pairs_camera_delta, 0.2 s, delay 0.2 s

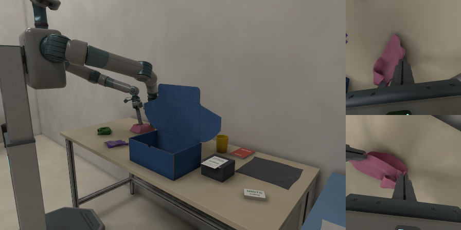R -153 77 1688, -4 96 27, 89 16 -43, 3. L -254 63 1793, 20 98 -2, 3 2 100, 2. Base. Camera 528, 0 -97 -23

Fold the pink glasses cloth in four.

R: position x=+0 y=+0 z=+1 rotation rx=+0.0 ry=-0.1 rz=+0.0 grip=-1 | L: position x=-2 y=-1 z=+3 rotation rx=+0.7 ry=-0.8 rz=+0.6 grip=-2
